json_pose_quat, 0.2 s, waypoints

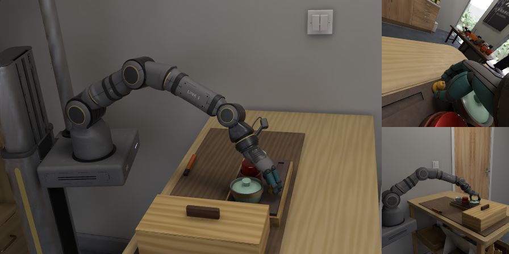R 638 -297 67, 27 8 -96, 39 -92 3, 35, tips 13 16 105, 18 62 105, 4 63 105. Base. Camera 576 -1406 767, -12 90 -42, 99 9 -8
{"arm": {"position": [0.638, -0.297, 0.067], "rotation": [0.012, -0.970, -0.198, -0.140], "gripper": 0.035, "thumb": [0.013, 0.016, 0.105], "index": [0.018, 0.062, 0.105], "middle": [0.004, 0.063, 0.105]}, "base": [0.000, 0.000, 0.000]}

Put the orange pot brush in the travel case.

{"arm": {"position": [0.637, -0.296, 0.089], "rotation": [0.012, -0.969, -0.202, -0.140], "gripper": 0.027, "thumb": [0.013, 0.023, 0.104], "index": [0.018, 0.058, 0.105], "middle": [0.004, 0.061, 0.105]}}
